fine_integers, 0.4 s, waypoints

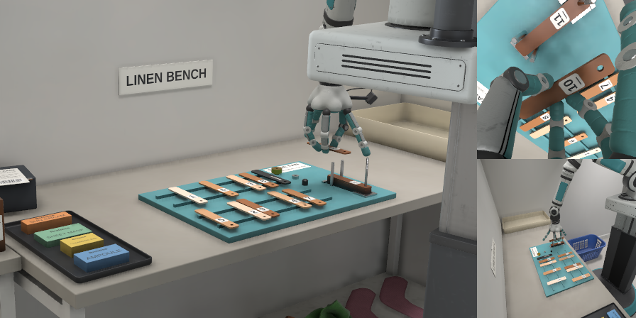R 438 -324 125, 0 0 -100, 23 97 0, 22, tips 0 -19 147, 96 -31 142, 11 16 146, -11 16 147, -100 -33 140. Camera -512 1264 596, 59 -77 -27, -79 -61 3
43787,-32426,12473,-3574,-31209,-64,2236,0,-1930,14655,9608,-3106,14230,1121,1574,14620,-1081,1552,14658,-9962,-3275,14016

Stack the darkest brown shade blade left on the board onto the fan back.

40285,-36987,11492,-3579,-31179,12,757,0,-761,14042,9158,-2928,14441,899,688,14220,-834,581,14235,-9920,-3237,14087
